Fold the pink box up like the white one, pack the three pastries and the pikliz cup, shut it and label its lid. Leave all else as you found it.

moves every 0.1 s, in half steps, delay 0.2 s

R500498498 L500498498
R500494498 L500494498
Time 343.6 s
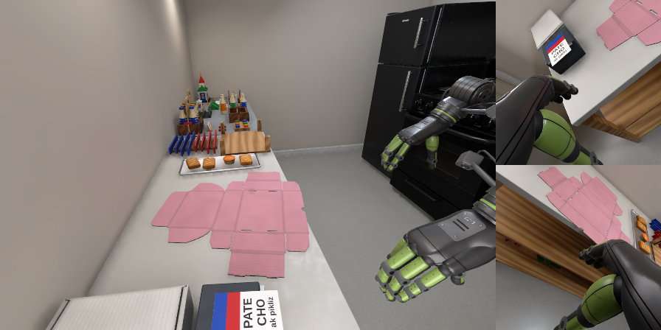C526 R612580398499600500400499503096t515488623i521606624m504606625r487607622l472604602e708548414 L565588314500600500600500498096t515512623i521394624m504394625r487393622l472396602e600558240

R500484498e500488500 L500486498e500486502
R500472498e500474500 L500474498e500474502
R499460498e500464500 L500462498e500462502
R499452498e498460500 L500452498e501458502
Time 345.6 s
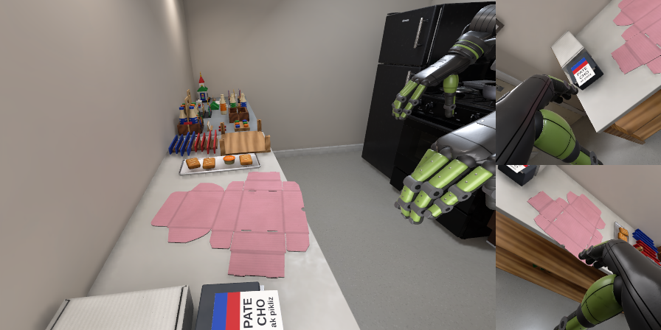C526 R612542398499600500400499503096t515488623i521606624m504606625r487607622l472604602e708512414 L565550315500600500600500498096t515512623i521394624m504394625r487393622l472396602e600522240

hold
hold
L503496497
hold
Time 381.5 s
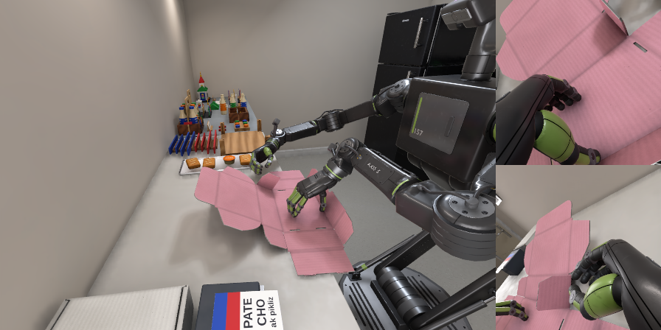C526 R512601456515526405401501485001t517547617i520561622m504566623r487568621l473570609e601583527 L541616400498600500600502501076t515499625i521409626m504407625r488408622l473407608e587570325

R506480501513488514500t498477507 Lm501509501
R509476498518486517500 Lt503493501
R509470498521484522500
R510468500521482522500
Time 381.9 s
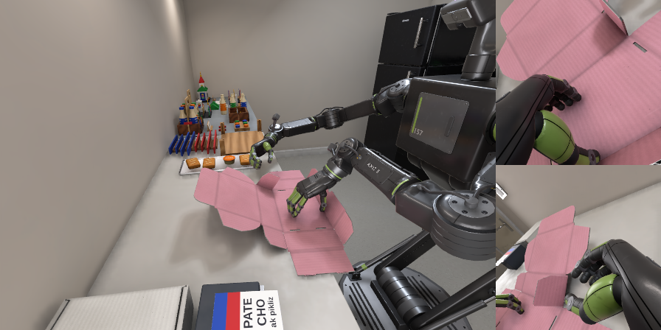C526 R513598460518534408402496480027t515527624i521568625m504569625r487570621l473572609e600581528 L541616400498600500600502501076t515499624i521409626m504408625r488408622l473407608e587570326

R510468500521482522500 Lt503492501m500510501
R511468499523482522500
R511468499523482522500 Lm500510500
R511470499521482522500
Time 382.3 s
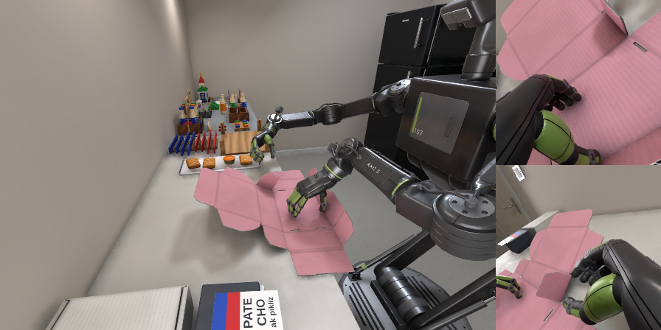C526 R515593460522551417407485466030t515524624i521569625m504569625r487570621l473572609e598576529 L541616400498600500600502501076t515499624i521409626m504408625r488408622l473407608e587570326

R508474500520484519500
R507480498515486516500 Lt503491500m501510500
R507484496512490511500
R506488493510492511500
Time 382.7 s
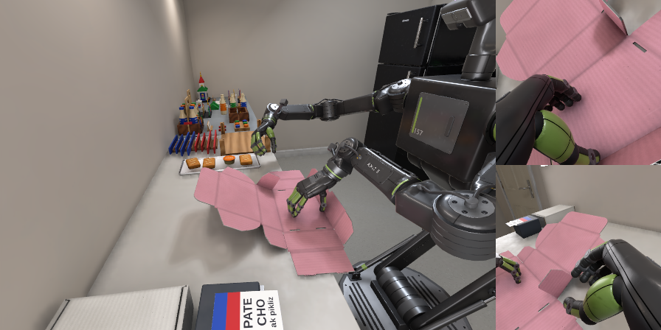C526 R517587461522568430416477451030t515524624i521569625m504569625r487570621l473572609e596571529 L541616400498600500600502500075t515499624i521409626m504409625r488408622l473407608e587570326

R506490493510492511500 Lt503491501m500508501
R504494491510492509500 Li499501499
R503494488510492509500 Lt503491501m500507501
R503496486512490511500
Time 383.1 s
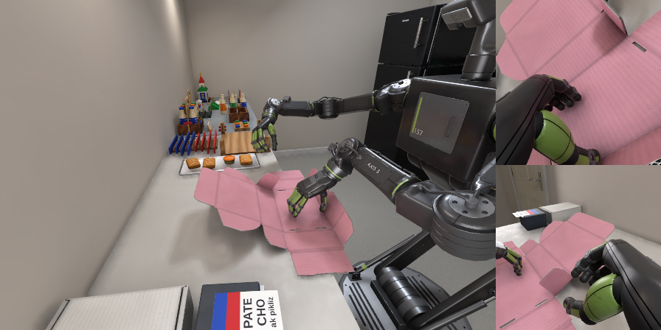C526 R518585460521575437422474443030t515524624i521569625m504569625r487570621l473572609e595569529 L542616400498600500600502500074t515499624i521408626m504410625r488408622l473407608e587570326

R504498483513490514500 Li500499500m500506501
R506500477517488516500
R505502470520484519500e485484492 Lt503490501m500505502
R506504467521482522500e484486490
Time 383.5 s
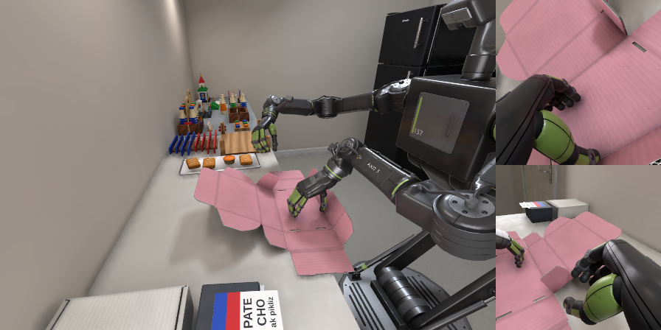C526 R518585458518582446428474436030t515524624i521569625m504569625r487570621l473572609e593568528 L542616400498600500600502500074t515498624i521409625m504410625r488408622l473407608e587570326

R506502467521482524500 Lt504490501
R506504467521482522500 Lm500505501
R506504467523482522500 Lm500504501
R506504467523482522500
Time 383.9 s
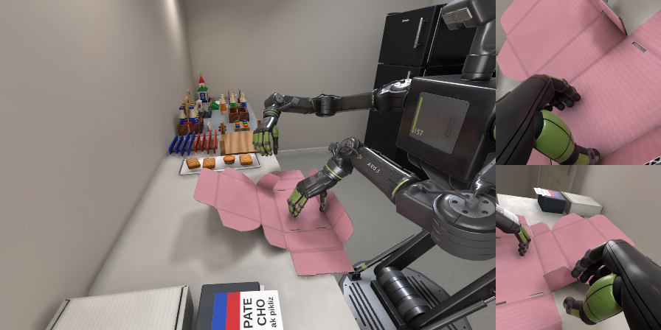C526 R519586452510592461441474423030t515524624i521569625m504569625r487570621l473572609e590565526 L542616400498600500600502500074t515498624i521408625m504410626r488408622l473407608e587570326

R508504467521482522500
R508504467521482524500 Lm500503501
R506506467523482524500
R506506467523482522500
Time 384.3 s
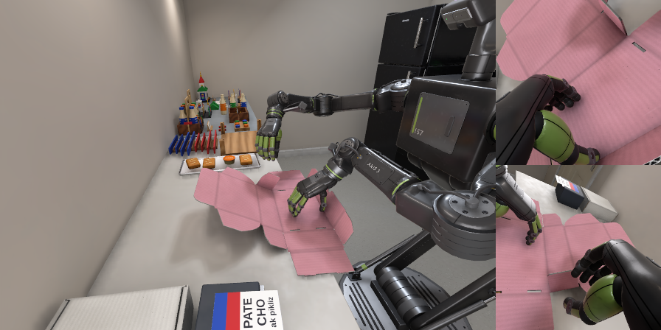C526 R520588446499598478456480412030t515524624i521569625m504569625r487570621l473572609e586564522 L542616400498600500600502500074t515498625i521408625m504410626r488408622l473407608e587570326

R508506469521482522500
R508506469521482522500 Lm500502500
R508506469521482522500 Lt504491500
R507504473518484519500 Lm500502501
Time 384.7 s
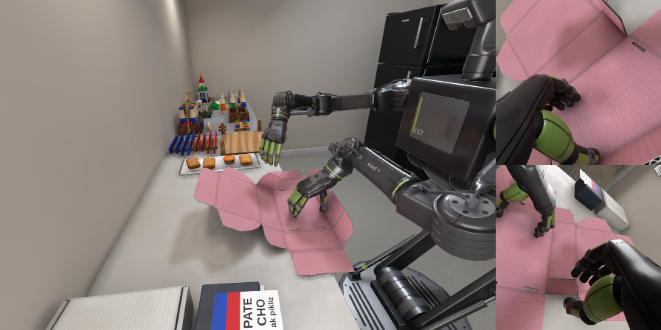C526 R521590439483598493472489405030t515524624i521569625m504569625r487570621l473572609e583562518 L542616400498600500600502500074t515497625i521408625m504410625r488408622l473407608e587570326

R505504481513490514500
R502502490507496506500
R500500498502498500500
Lt504492501m500502502
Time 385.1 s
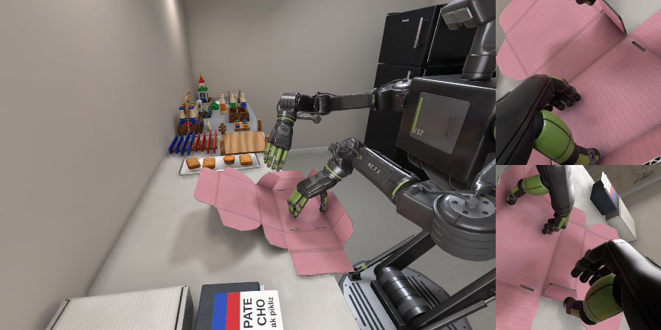C526 R522591434470595504483499401030t515524624i521569625m504569625r487570621l473572609e580561515 L542616400498600500600502500074t515497624i521408625m504409625r488408622l473407608e587570326

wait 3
R500500500
Lm500501501
R500500500 Lt504493500
hold
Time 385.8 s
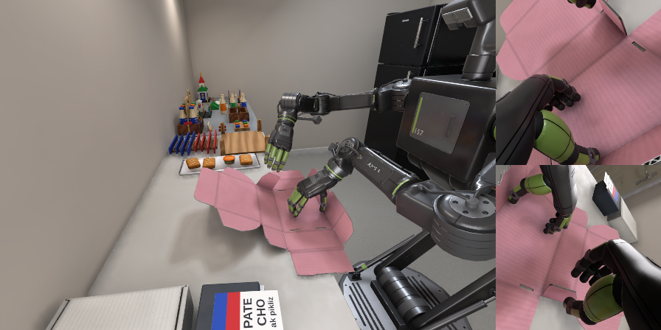C526 R522591434470595505484500401030t515524624i521569625m504569625r487570621l473572609e580561514 L542616400498600500600502500074t515497625i521408625m504409625r488408622l473407608e587570326

hold
R497526497500502500500
R495552495 Lm500500502
R497558495e504520499
R499548498 Lt504493501
R500528500
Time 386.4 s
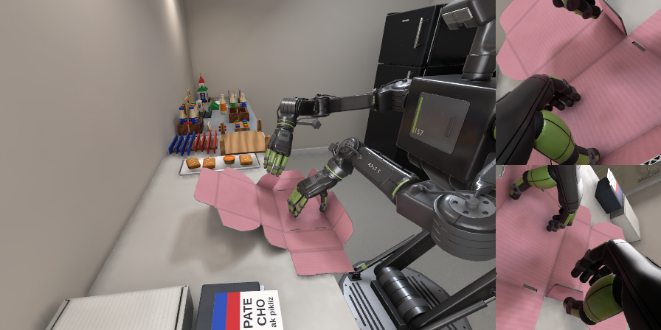C526 R521597434470595505483500401030t515524624i521569625m504569625r487570621l473572609e580564514 L542616400498600500600502500074t515497624i521408625m504409625r488408622l473407608e587570326

R500510500
hold
Lm499499501
Rt500505500i500495500m500496500r500495500l499495500 Lt504494501
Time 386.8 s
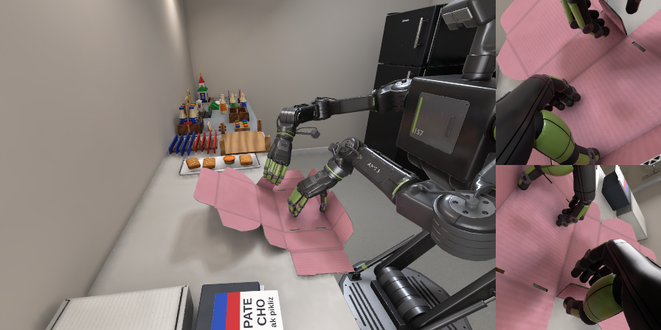C526 R521604433470595505483500401030t515524624i521569625m504569625r487570621l473572609e581566514 L542616400498600500600502500074t515497624i521408625m504409626r488408622l473407608e587570326

hold
Rt500505500i500495500m500496500r500495500l500495500 L502520499
Rt500504500i500495500m500496500r500495500l500495500
Rt500504500i500495500m500496500r500495500l500495500 Lt504494500
Rt500504500i500495500m500496500r500495500l500495500 Lm500498501
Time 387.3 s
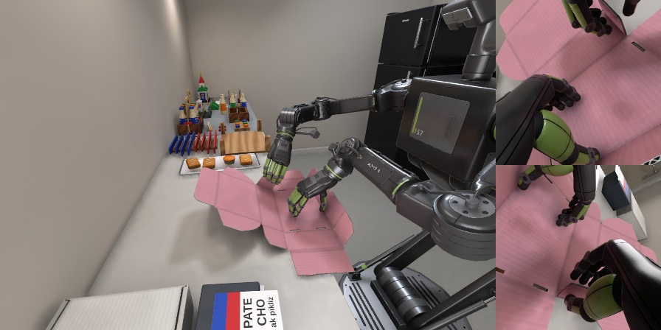C526 R521604433470595505483500401021t515529624i521564625m504565625r487565621l472567609e581566514 L542616400498600500600502500074t515497625i521408625m504409625r488408622l473407608e587570326

Rt500504500i500495500m500496500r500495500l500495500
Rt500504500i500495500m500496500r500495500l500495500 Lt504494500
Rt500504500i500494500m500496500r500495500l500495500
Rt500504500i500494500m500496500r500495500l500495500 Lm500498502
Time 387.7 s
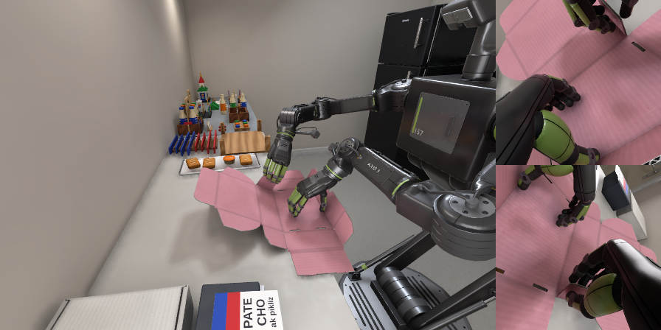C526 R521604433470595505483500401010t515534624i521558626m504560625r487559622l472561609e581566514 L542616400498600500600502500074t515497624i521408625m504409625r488408622l473407608e587570326

Rt500499500m500496500r500500499l500496500 Lt504495501
Rm500495500r500501499 Lm500497502
Rm500495500
Rt501509497i499495498m500500499r500499500l500495500
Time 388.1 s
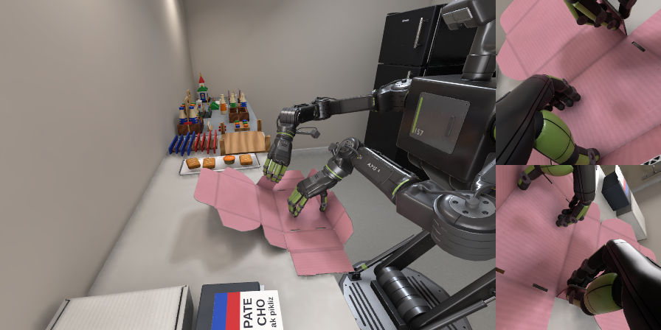C526 R521604433470595505483500401003t515535625i522551626m504555625r487556622l472555609e581566514 L542616400499600500600501500074t515497624i521408625m504409625r488408622l473407608e587570326

Rt502520493i499490496m500499498
Rt503528489i498487494m500496497r501497499l501496500
Rt503527489i498486494m500494497r501496499
Rt504529487i499483492m501493496r501495498l503497499 Lm500496501
